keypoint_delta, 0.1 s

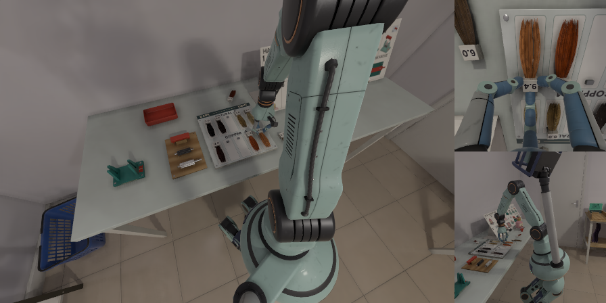R 153 563 464, 3 100 -6, -98 4 17, 21, tips 0 -21 146, 19 10 146, -12 7 144. Base. Camera 598, 0 86 52, 100 0 0

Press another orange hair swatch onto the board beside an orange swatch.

R500510500485501503515499497t500515493i485485490m507495496 B500500500
